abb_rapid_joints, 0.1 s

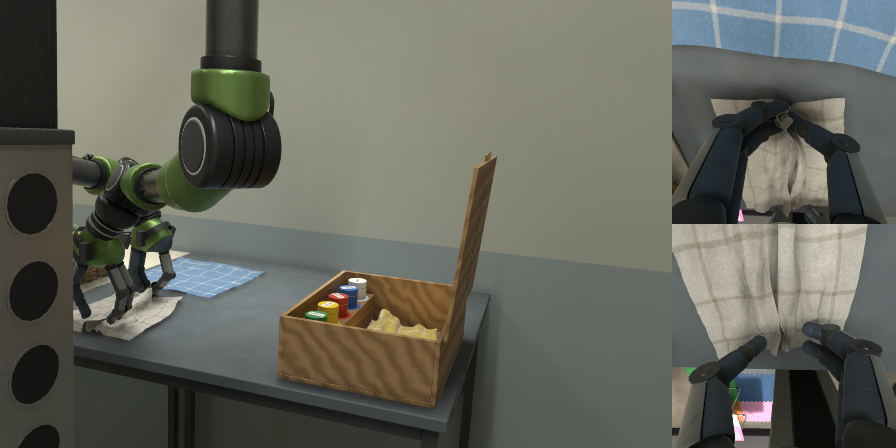R joints -58 -10 91 30 -53 126, 260 109 835, 0 -1 -100, 17 -99 1, 39, tips 0 -28 144, 12 28 146, -12 28 146. L joints -1 -4 84 40 -80 84, 450 148 818, -1 1 -100, 2 -100 -1, 0, tips 0 7 141, 12 -6 144, -12 -5 145. Torso joints 784. Base. Camera -559 -633 1200, 92 35 -18, 36 -93 5
T_ROB_R: MoveAbsJ [-58.4,-9.6,91.1,29.9,-53.1,126.0], vmax, fine, tool0;
T_ROB_R: g_MoveTo 38.7;
T_ROB_R: Set_thumb [0.0,-27.9,144.4];
T_ROB_R: Set_index [11.5,28.1,145.9];
T_ROB_R: Set_middle [-11.5,27.8,146.3];
T_ROB_L: MoveAbsJ [-0.8,-4.0,83.7,40.1,-79.8,84.0], vmax, fine, tool0;
T_ROB_L: g_MoveTo 0.0;
T_ROB_L: Set_thumb [0.0,6.9,141.1];
T_ROB_L: Set_index [11.5,-5.5,143.8];
T_ROB_L: Set_middle [-11.5,-4.7,145.4];
Set_torso [783.8];
Set_base [0.0,0.0,0.0];

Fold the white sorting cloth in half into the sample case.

T_ROB_R: g_MoveTo 28.1;
T_ROB_R: Set_thumb [0.0,-24.4,143.6];
T_ROB_R: Set_index [11.5,24.2,145.5];
T_ROB_R: Set_middle [-11.5,24.9,145.6];
T_ROB_L: Set_thumb [0.0,-7.4,133.7];
T_ROB_L: Set_index [11.5,6.4,137.8];
T_ROB_L: Set_middle [-11.5,11.3,136.8];
